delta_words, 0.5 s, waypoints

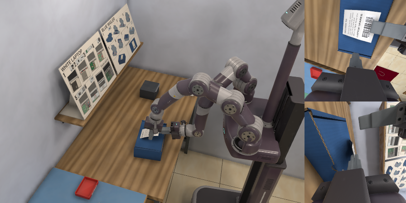R 94 1255 1301, -96 21 16, -21 -98 3, 0. L 44 1222 1218, -13 99 2, 98 13 -16, 0. Base. Camera 2174, 3 62 78, 100 -4 0

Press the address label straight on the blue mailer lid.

R right 6 down 19 near 2 tipaway 0 L left 29 down 18 away 80 tipaway 0 open 1 B500500500
